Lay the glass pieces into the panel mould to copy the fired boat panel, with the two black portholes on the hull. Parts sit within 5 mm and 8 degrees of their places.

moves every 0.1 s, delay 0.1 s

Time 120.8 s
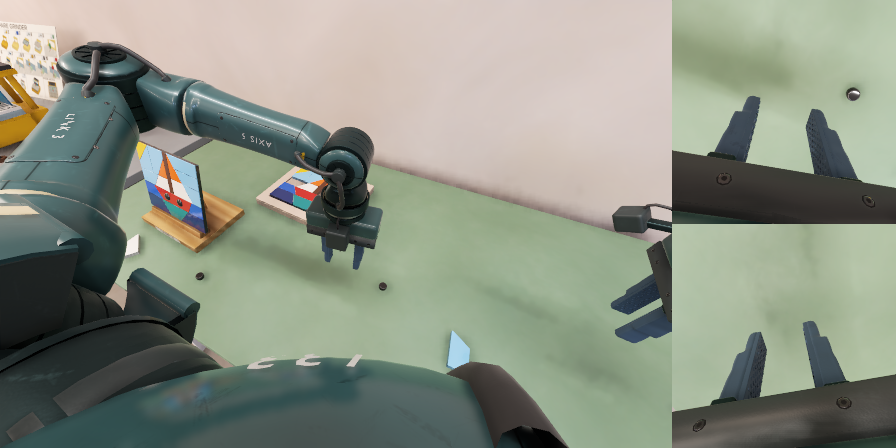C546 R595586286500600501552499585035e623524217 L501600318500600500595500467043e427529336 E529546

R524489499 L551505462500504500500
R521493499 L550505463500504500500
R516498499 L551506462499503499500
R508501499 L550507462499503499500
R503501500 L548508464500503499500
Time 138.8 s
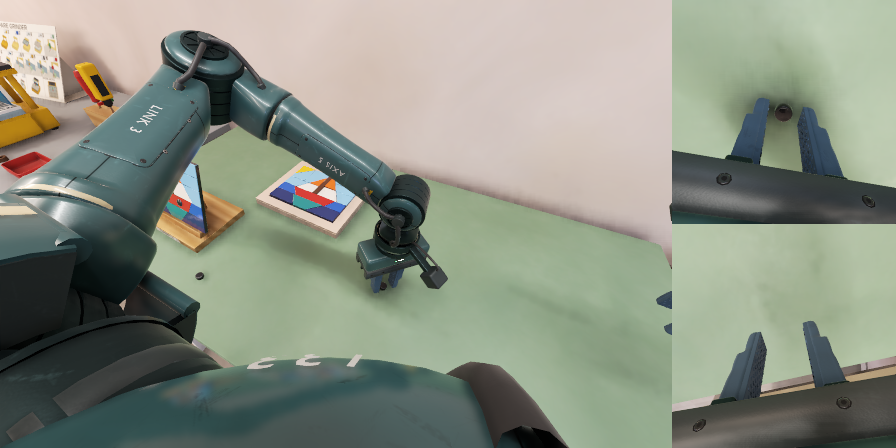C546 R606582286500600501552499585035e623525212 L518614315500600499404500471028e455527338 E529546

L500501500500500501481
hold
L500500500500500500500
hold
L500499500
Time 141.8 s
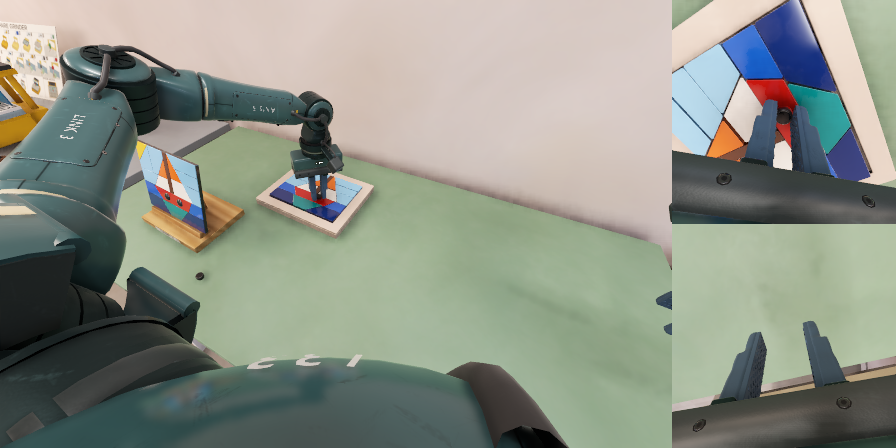C546 R606583286500600501552499585035e623525212 L485608376499600500404499471014e426530336 E529546

L500501500
hold
L500500500500500500510
L500500500500500500506
hold
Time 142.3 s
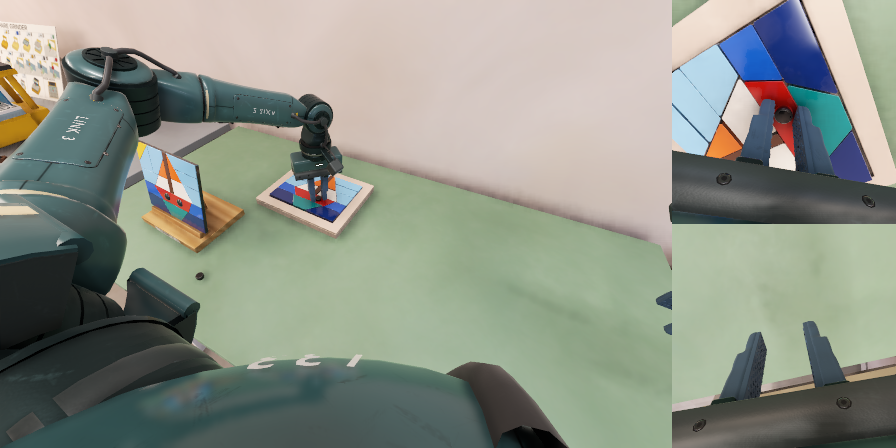C546 R606583286500600501552499585035e623525212 L484609376499600500404499471022e426530336 E529546

hold
L500499500
L500492500
L499485498500499500508
L492482489499495500500
L482485479498490499500
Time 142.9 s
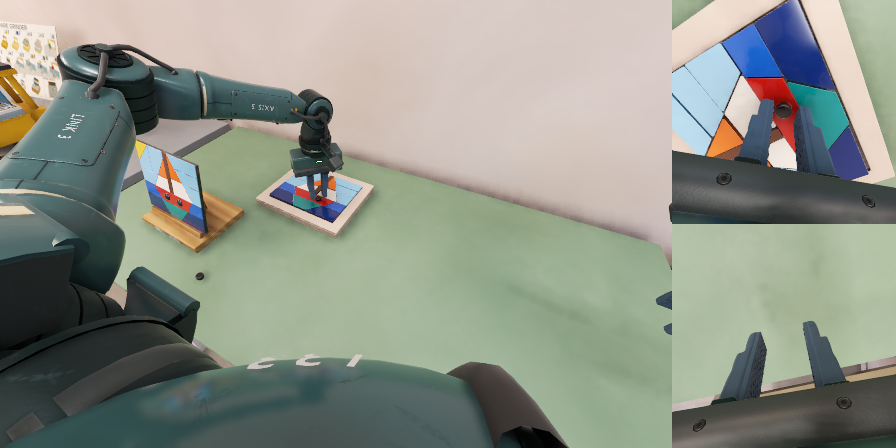C546 R606583286500600501552499585035e623525212 L484606376499600500404499470023e426529336 E529546

L471490467497485498500
L464495459496481498500
L460499455496479498500
L458502454496479497500
L458503455496479497500
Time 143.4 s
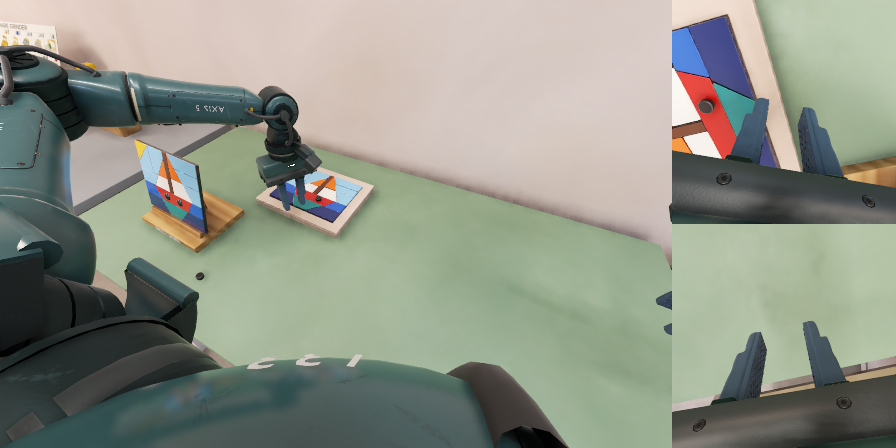C546 R606583286500600501552499585035e623525212 L469601359503600495416500445028e404529325 E529546

L457504456496478497500
L456504458496478496500
L456505460496478496500e461535435
L454505461496478495500
L456506465496478495500
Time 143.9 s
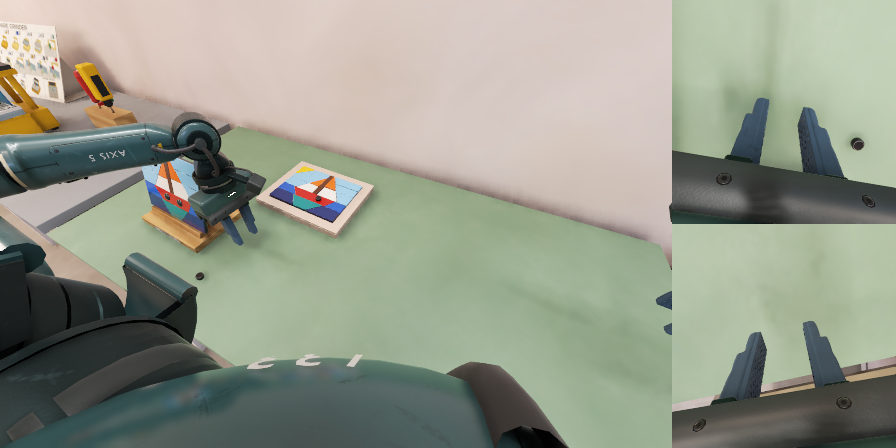C546 R606583286500600501552499585035e623525212 L446603336513599492445501417028e378543297 E529546

L459507471496480495500
L466507478497483496500
L476508486498488497500e500514462
L485509493499493498500
L493506498
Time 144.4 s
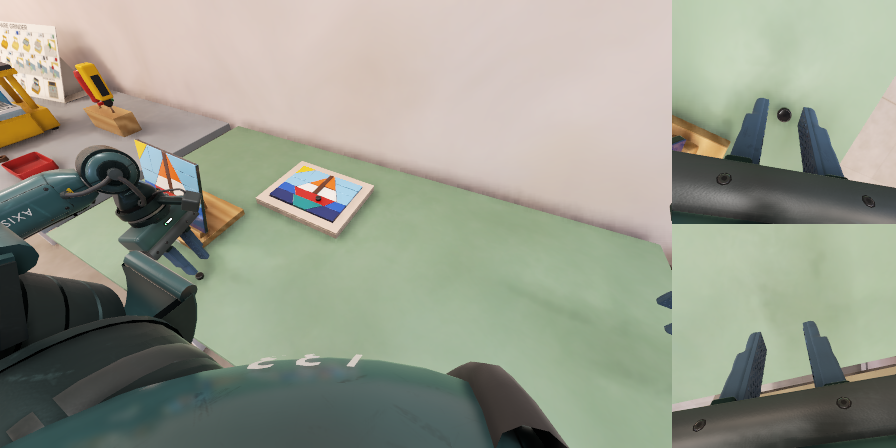C546 R606582286500600501552499585035e623525212 L427606323524597494475500403028e372557265 E529546

L498502499
hold
hold
L500506501
L500513502
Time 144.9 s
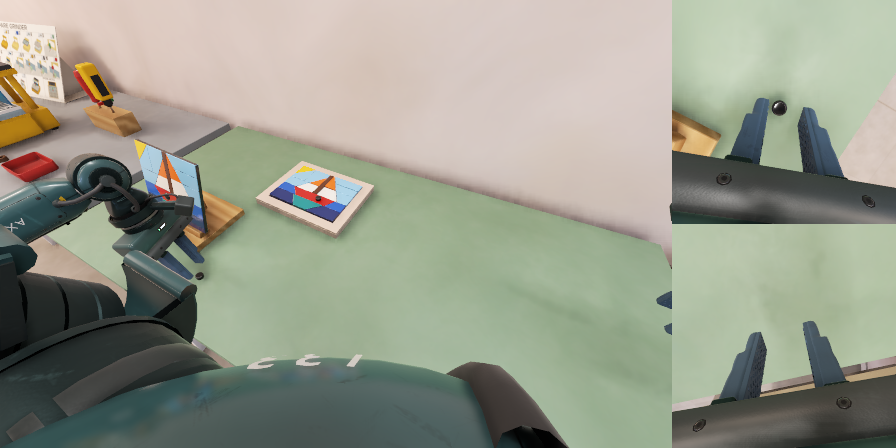C546 R606582286500600501552499585035e623525212 L426607322525597494477500403028e372558262 E529546

L500515501
L500514500
L500510500
L500506501
hold
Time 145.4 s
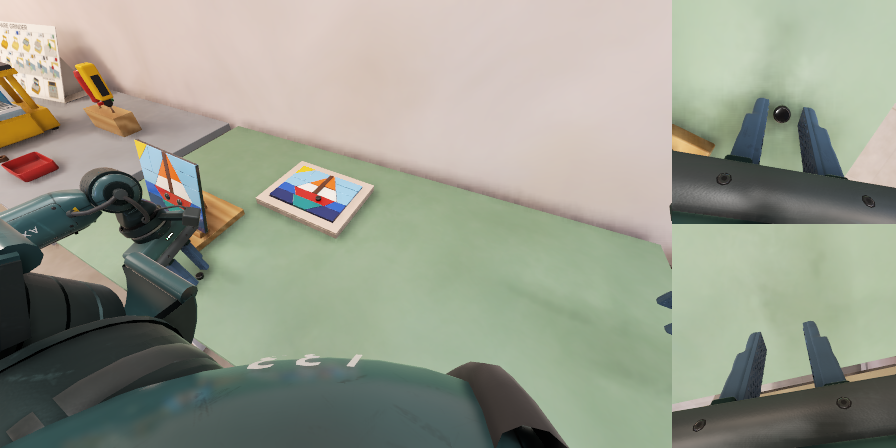C546 R606582286500600501552499585035e623525212 L426614322525597494477500403028e372557263 E529546

L500501500500499500480
hold
L500500500500500500500
hold
L500500500
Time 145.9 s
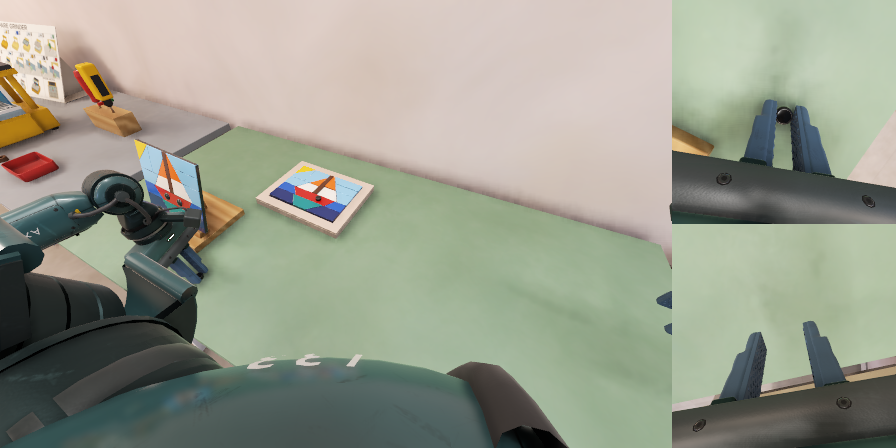C546 R606582286500600501552499585035e623525212 L426615322525597494478500403014e372557263 E529546

hold
L500499500
L500492500e501503499
L503485500e501503501
L512481504500501500500e500498513
L524481509499502501500e500494530
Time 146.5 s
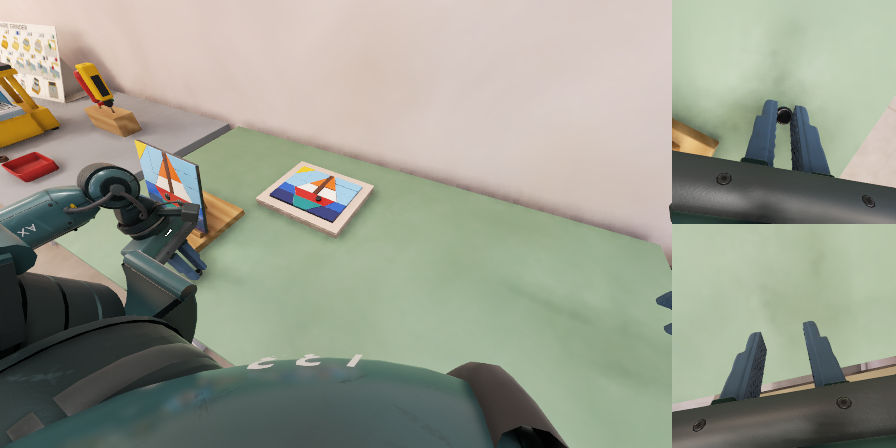C546 R606582286500600501552499585035e623525212 L426612322525597494478500403014e372558263 E529546

L537482519
L545485528499501501500
L547488536500501501500
L544491540
L541493544
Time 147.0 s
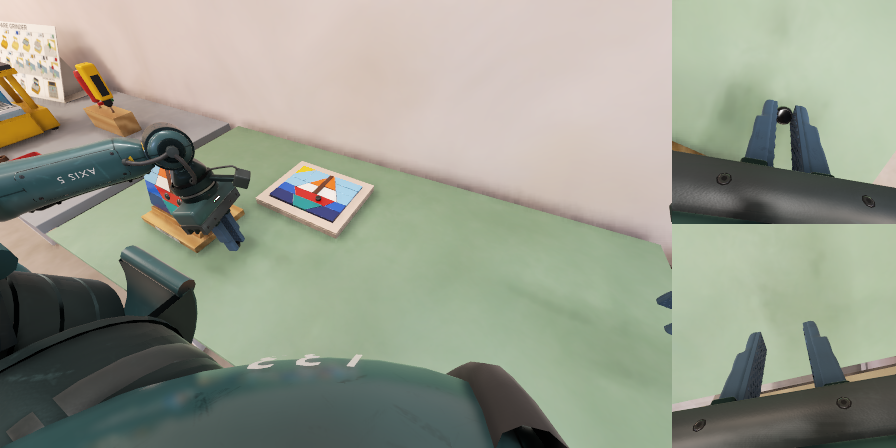C546 R606582286500600501552499585035e623525212 L447603335523597492475498403014e375547290 E529546

L538495548
L534498552501499499500
L530499555
L526501556502498499500
L524502556
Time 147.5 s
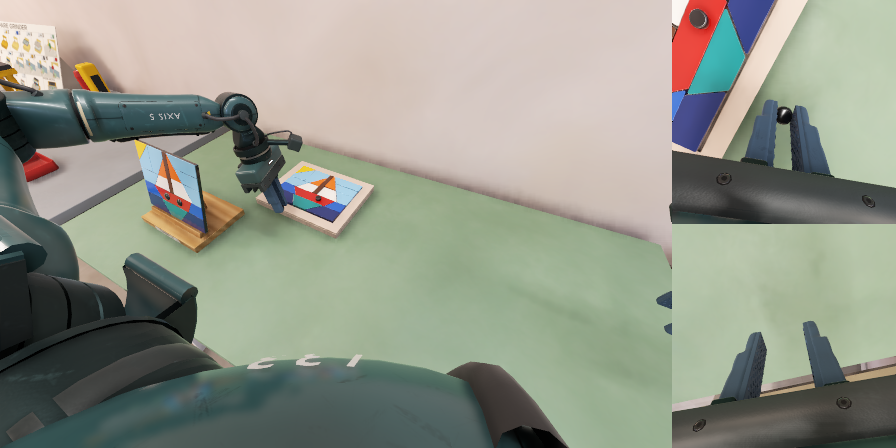C546 R606582286500600501552499585035e623525212 L466601362523597492475498403014e394532318 E529546

L520504548501499499500
L516506539501499499500
L511509527
L508509516501500499500e516501508
L504506507
